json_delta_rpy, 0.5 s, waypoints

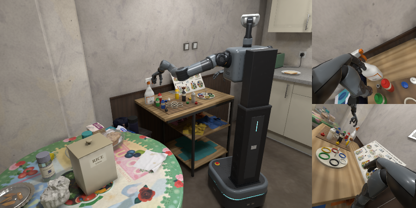R 706 -159 136, 7 28 -96, 26 92 29, 96, tips 17 -13 122, 29 106 123, 6 107 125, -18 107 121. L 512 599 232, 4 1 -100, -79 -61 -3, 51, tips 17 -13 124, 27 -81 125, 6 -82 125, -13 -40 67. Base. Camera -1324 986 762, 91 -18 -37, -21 -98 -5

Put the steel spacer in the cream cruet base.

{"right": {"position": {"x": 1.3, "y": -1.3, "z": -0.7}, "rotation": {"roll": -0.2, "pitch": 0.0, "yaw": -0.2}, "grip": 0.99, "thumb": {"thumb_x": 0.1, "thumb_y": -0.1, "thumb_z": 0.6}, "index": {"index_x": 0.0, "index_y": 0.1, "index_z": 0.0}, "middle": {"middle_x": 0.0, "middle_y": 0.2, "middle_z": 0.0}, "ring": {"ring_x": -0.5, "ring_y": -0.1, "ring_z": 0.0}}, "left": {"position": {"x": 19.1, "y": 37.3, "z": -44.4}, "rotation": {"roll": -0.2, "pitch": 1.5, "yaw": 4.9}, "grip": 0.41, "thumb": {"thumb_x": 0.1, "thumb_y": -8.7, "thumb_z": -1.2}, "index": {"index_x": -0.3, "index_y": 6.1, "index_z": -1.2}, "middle": {"middle_x": 0.0, "middle_y": 7.8, "middle_z": -1.2}, "ring": {"ring_x": 0.0, "ring_y": 0.0, "ring_z": -1.0}}, "base": {"forward": 0.1, "left": 0.0, "turn_left": 0.0}}
